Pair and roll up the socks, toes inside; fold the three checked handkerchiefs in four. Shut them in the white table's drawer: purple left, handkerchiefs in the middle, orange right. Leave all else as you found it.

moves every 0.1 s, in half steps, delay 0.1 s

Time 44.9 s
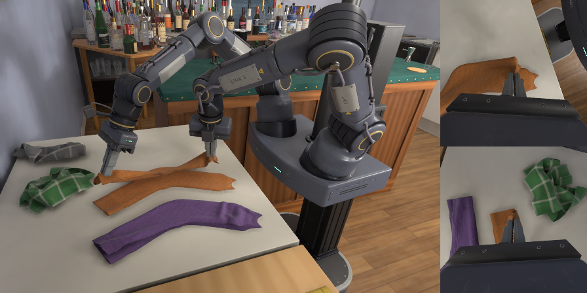C530 R430615404467590471433500575003e492533480 L499615433504598521598500482003e552520379

R508522484 L510524484
R507522485 L507524485
R507522485 L507522485
R509522486 L507522485
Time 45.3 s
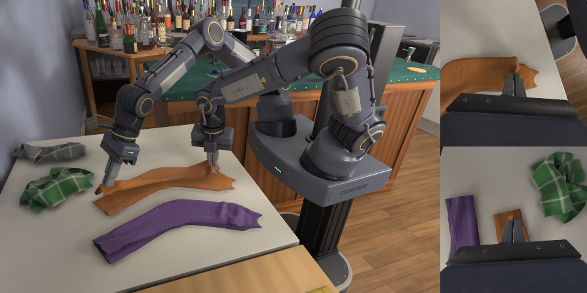C530 R431620400467590471433500575003e492536477 L500620430504598521598500482003e552522377

R508524488 L506524487
R506524489 L506524489
R506524489 L506524489
R504518493 L504520493
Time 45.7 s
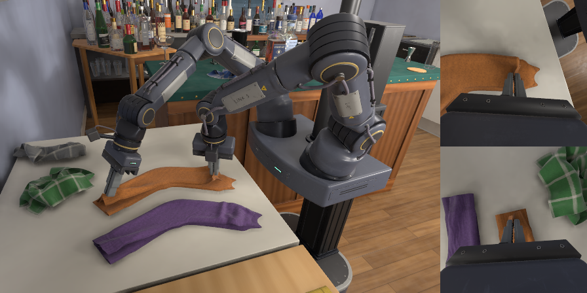C530 R433626397467590471433500575003e492540473 L502626426504598521598500482003e551524375

R503512497 L504514495
R503504499
R502500501 L502500501
hold
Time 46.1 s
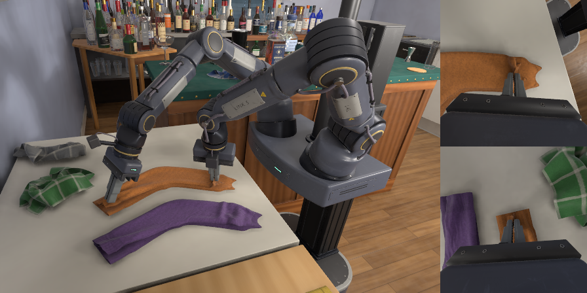C530 R433628396467590471433500575003e492541472 L502629425504598521598500482003e550525375

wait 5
R502500501 L503500499
R503500497 L501500496
R505498491 L503500492
R506500489 L503502492
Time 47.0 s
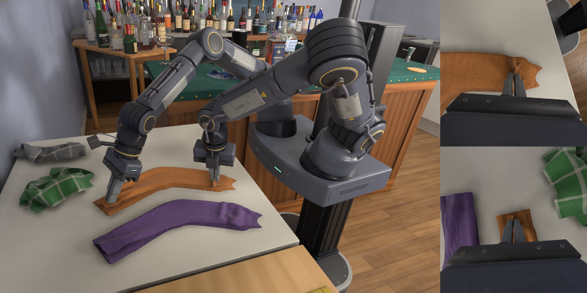C530 R433629395467590471433500575003e492542471 L502629424504598521598500482003e551525374

R504504495 L502506494
R503506499 L501510498
R502506501 L502508501
R501504503 L501506503
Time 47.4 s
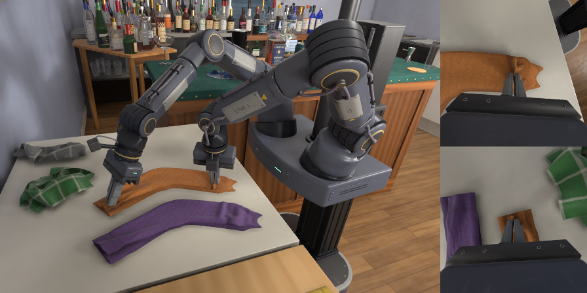C530 R434630394467590471433500575003e492542470 L502630423504598521598500482003e550526374

R501504503
hold
hold
R502502501500500500504 L504502501500500500510
R502502501500500500508 L508502501
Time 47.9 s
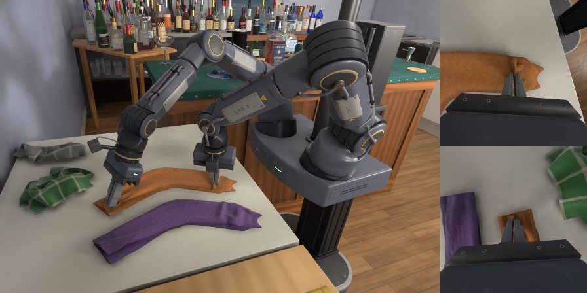C530 R434630394467590471433500575003e492543470 L502631423503598521598500482003e550526374

L511502499
R502502501501500498513 L509502499500500500513
L508502501
R501500503500500500507 L508502501500500500508
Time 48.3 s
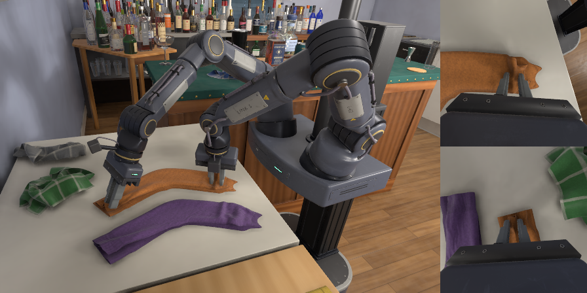C530 R434630394467590471433500575016e492543470 L504631423503598521598501482019e551525373

L511502499
R502500501500500500505 L511502499498500499507
L511502499
R502500501500500500506 L510502501500500500507
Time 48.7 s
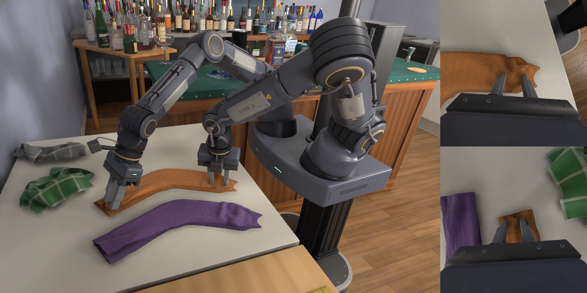C530 R434630394467590471433500575028e492543470 L505631423503598520598501482033e552525373

L511502499
L508502501
L506502500
L506502502
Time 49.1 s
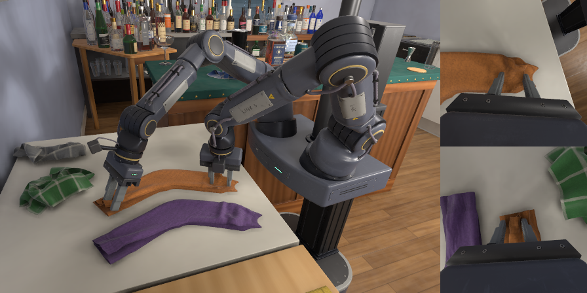C530 R434630394467590471433500575034e492543470 L507631422503598520598501482040e553524373

hold
hold
hold
R502488501 L502488501
R503472503 L502474501
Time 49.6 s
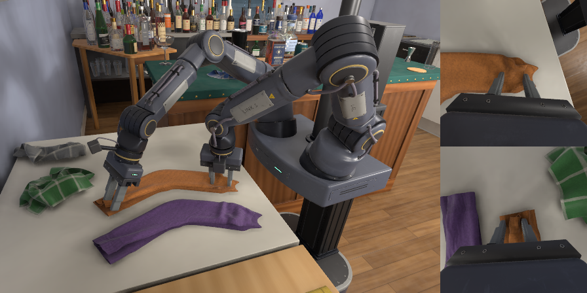C530 R434630394467590471433500575034e493543470 L507631422503598520598501482040e554523373

R506456506 L502458501
R511444512500498500500 L505448497500500500503
R518438529503492499500 L511444487498500499503
R521436549503484497500 L514446477496500499504
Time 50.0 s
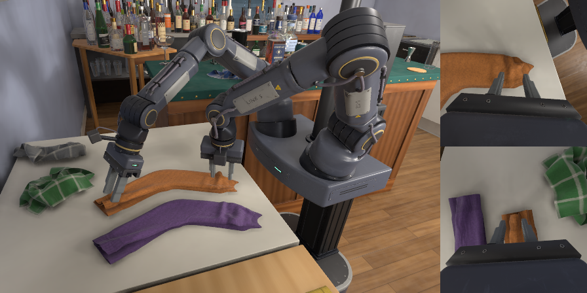C530 R435622395467590471433500574034e494538472 L507623422503598520598501482040e558520374

R519444568504482495500 L519454468496500501500
R519454580506484496500 L524462460496500501506
R519464587505486497500 L527470456
R520468591503488497500 L529476453498500499507
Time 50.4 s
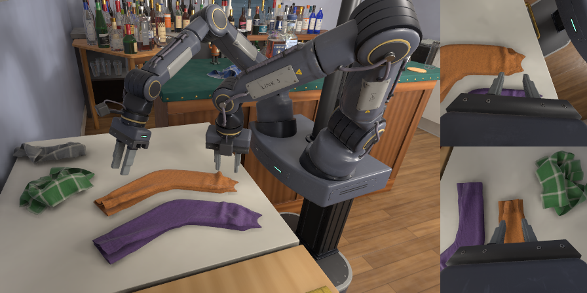C530 R440609410474592470424499565034e495523491 L512612414503598517598500482040e572513374

R518474590503490497500 L529482453497500501500
R517480592503490497500 L529486453496500501500
R517484594503490497500 L529488453
R517486594503490497500 L529490451498500499500
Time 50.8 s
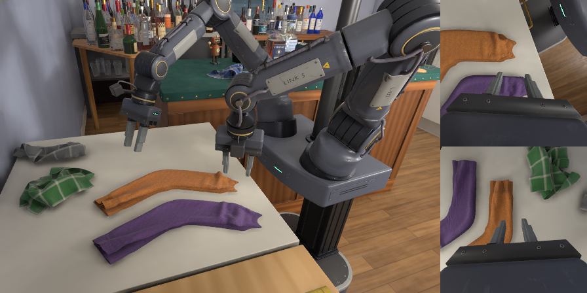C530 R444604430478593470419499559034e499516508 L518608403502599516598500482047e582510375

R516488596503490497500e518482578 L530492449497500501500
R518490590503492497500 L529494453497500501503
R513492574503494499500 L523496463498500499500
R511496550501496498500 L517498474
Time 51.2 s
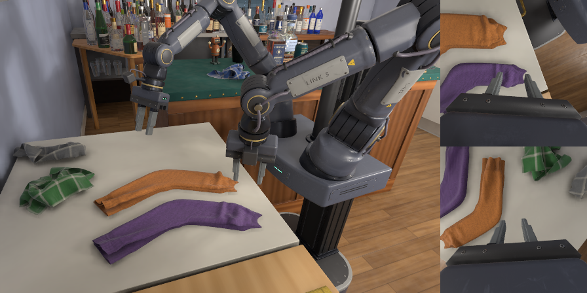C530 R447602450481594471415500553034e504512522 L524607393502599514598501482047e589508376

R504500525501498498500 L511500487
R501498509
hold
R502498501
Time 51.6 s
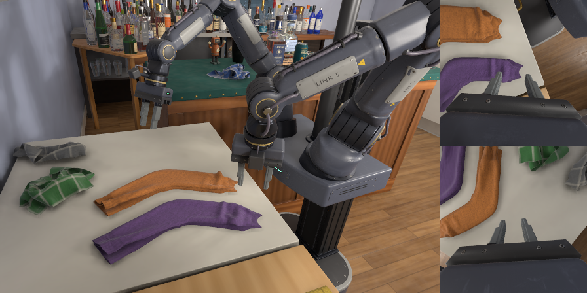C530 R448602454482594471414500552034e504511524 L525607390502599514598500482050e590508377

hold
hold
R520500490502498501500 L499500497
R541500478504494499500 L497500495504500499497
R563500464507492498500 L497498491506500500500
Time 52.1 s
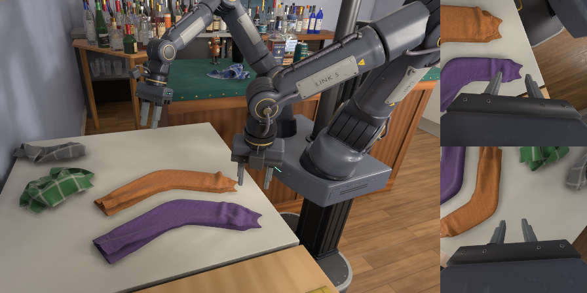C530 R450602453483594471414500551034e505510523 L525607390503599514598500482050e590508376

R575502458508492496500 L496498488509500499500
R583504454509490497500 L496498486509500499500
R583506454509488497503 L494500485509500499495
R583510454509488497500 L492500485509500499500
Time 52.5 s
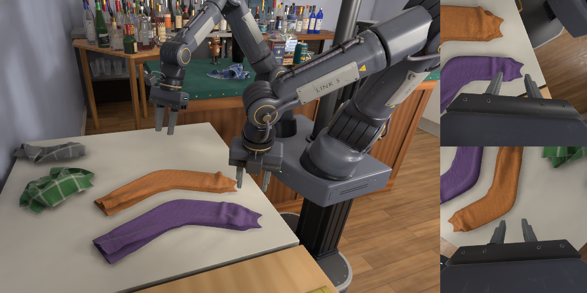C530 R466603443486596476410498545034e508508516 L524607387504598521598500482042e589510373

R580512455510488495500 L491500484511500497497
R582514456510486495500 L489498484511500497500
R582516456510486495500 L487498483511500497497e489524471
R582520456512484496500 L484498480513500498500
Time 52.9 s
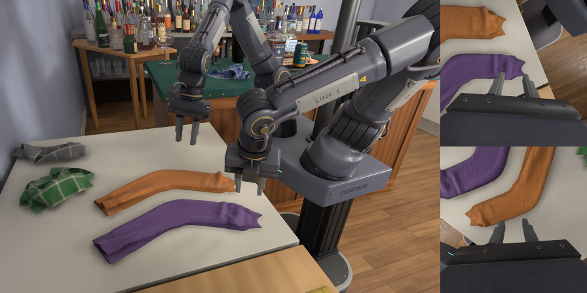C530 R484606433491598483407498536037e509508506 L521607383505596529598500482036e587514368

R579526459514484496500 L482500477513500498496
R578532463515482494500 L477500473516500497500
R577538467517480493503 L474498472518500498493
R561540476516482495500 L472500470522500497500
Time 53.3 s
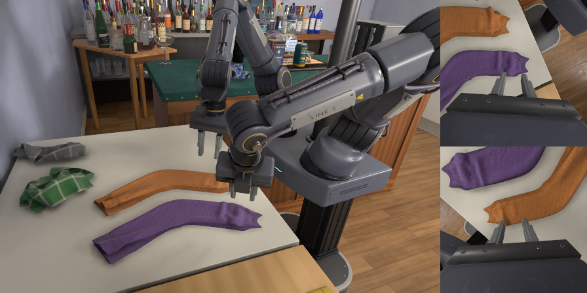C530 R501612424497600493403498523037e509511492 L517607377507591540598500482026e582521361

R544542487511486497500 L472502471527500496489
R531546496506492502500 L471506473529500495500
R522546499503496505500 L472508478530500493496
R513536500501500504500 L478508484525500496500
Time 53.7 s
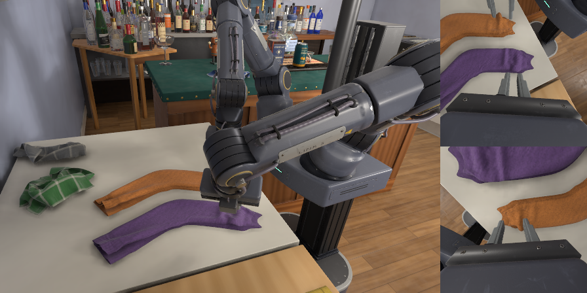C530 R509621421498600500401498515040e509514484 L511608371510583555598500482014e577531355

R508526503501500504500e498512482 L485508489518500498500
R503512503
hold
R501498503 L501496504500500500500
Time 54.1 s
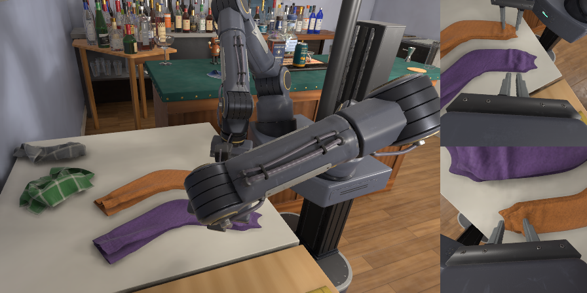C530 R511627421495600501401495514040e509517480 L507610368512574566598500482010e572540351

hold
hold
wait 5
R497500501 L501498504500500500511
R495502503 L501498504500500500531
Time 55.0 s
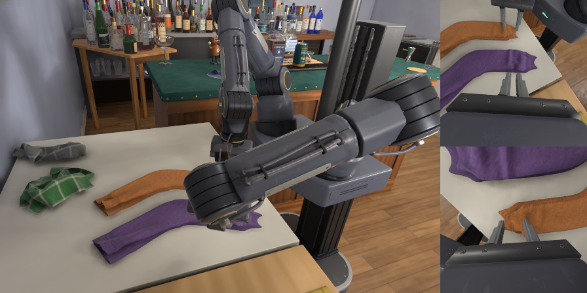C530 R511627421495600501401495514040e509517480 L507609368512574566598500482010e571540351

R494504504
R494506504 L501498503500500500540
R495508503 L502498501500500500532
R495508503 L502498501500500500538
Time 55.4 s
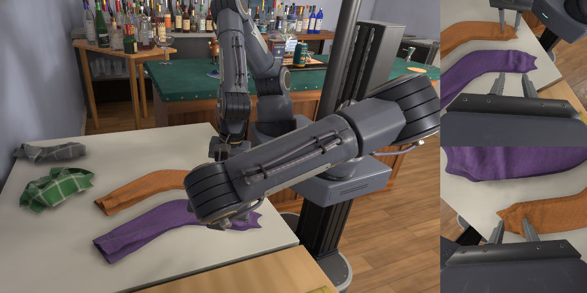C530 R510628421495600501401495514040e508517479 L507609369512574566598500482050e571540351

R497508501
R499508502 L501498503500500500529
R501508503
R501508503 L499498502498500499515
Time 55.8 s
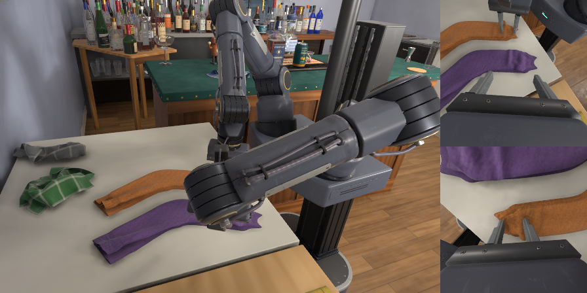C530 R509630421495600501401495514040e508518478 L507609368512574566598500482101e571540351

R501508503
R499506502
hold
L501500503
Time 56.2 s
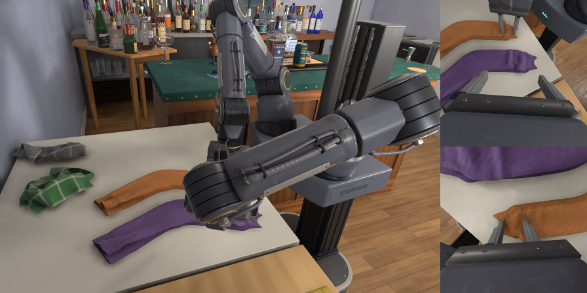C530 R509631421495600501401495514040e508519478 L507609368512574566598500482110e571540351

hold
hold
R499502504500500500492
R497502503500500500490
R494502504
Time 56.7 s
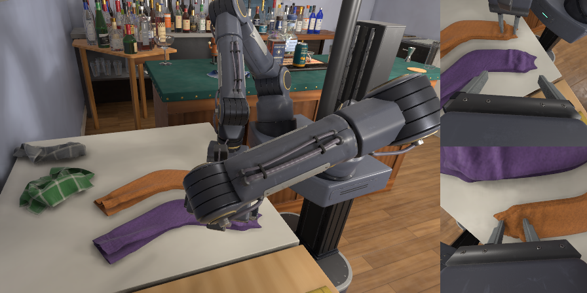C530 R509631421495600501401495514040e507519478 L507610368512574566598500482110e571540351

R492502504499500502490
R494502504499500502490
R494502504500500500490
R495502503
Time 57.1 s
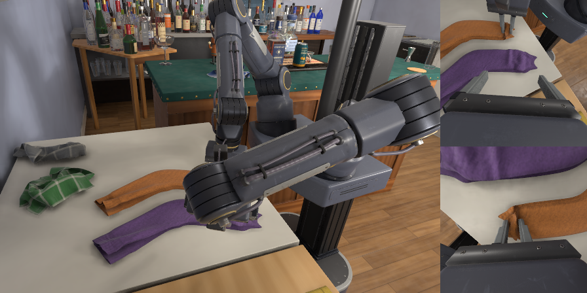C530 R508631422494600501401494514020e507519478 L507610368512574566598500482110e571540351

R495502503500500500491
R494502504500500500491
R496502505500500500497
R494502504
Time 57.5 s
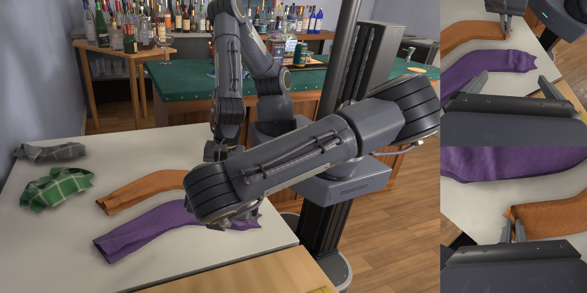C530 R506631422495600501401495514008e506519479 L507610368512574566598500482110e571540351

R494502504
R494502504
R494502504
R497502503500500500490
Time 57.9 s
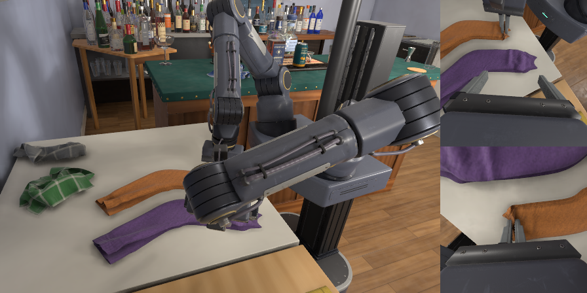C530 R505631422495600501401494514005e506519479 L507610368512574566598500482110e571540351

R499502504
hold
hold
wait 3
R501496504500500494500
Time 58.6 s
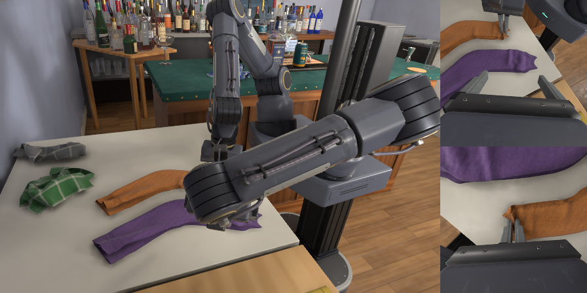C530 R505631422495600500401494514005e506519479 L507610368512574566598500482110e571540351

R499488504497500489500
R497480503498500482500
R499474502497500478500
R497476503496500475500
